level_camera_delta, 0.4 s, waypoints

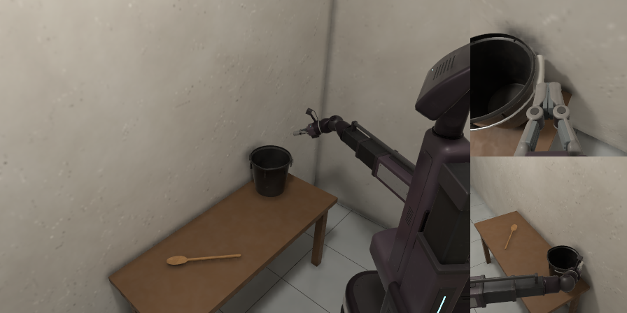R 256 931 1552, -87 40 28, 30 0 95, 0. Camera 1188, -2 56 83, 100 4 0

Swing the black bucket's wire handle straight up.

R500581501500500500500
